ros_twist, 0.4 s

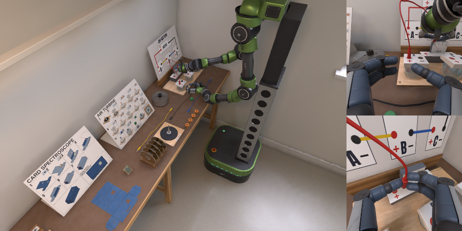R 633 -23 956, 77 -43 -47, -41 -90 15, 4, tips 0 -11 128, 12 11 131, -12 10 131. L 461 117 928, 100 -1 -2, -1 -100 -8, 24, tips 0 21 129, 12 -20 131, -12 -20 130. Base. Camera -161 1421 2138, 34 -59 -73, -87 -48 -2

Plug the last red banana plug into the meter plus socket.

right_twist: {linear: {x: 0.028, y: 0.024, z: -0.081}, angular: {x: -0.02, y: 0.02, z: 0.11}}
right_gripper: {position: 0.000}
right_thumb: {thumb_x: 0.000, thumb_y: 0.000, thumb_z: 0.000}
right_index: {index_x: 0.000, index_y: 0.000, index_z: 0.000}
right_middle: {middle_x: 0.000, middle_y: 0.000, middle_z: 0.000}
left_twist: {linear: {x: 0.000, y: 0.000, z: 0.000}, angular: {x: 0.00, y: 0.00, z: 0.00}}
left_gripper: {position: 0.025}
left_thumb: {thumb_x: 0.000, thumb_y: 0.000, thumb_z: 0.000}
left_index: {index_x: 0.000, index_y: 0.000, index_z: 0.000}
left_middle: {middle_x: 0.000, middle_y: 0.000, middle_z: 0.000}
cmd_vel: {linear: {x: 0.000, y: 0.000}, angular: {z: 0.000}}
